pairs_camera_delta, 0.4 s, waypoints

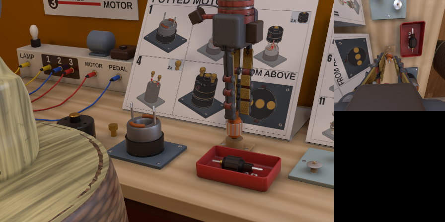R 129 -10 901, 4 94 35, -53 32 -78, 27. Camera 411, -5 -93 -36

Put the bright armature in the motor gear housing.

position x=+0 y=+1 z=+0 rotation rx=+0.4 ry=-0.1 rz=-0.1 grip=-20
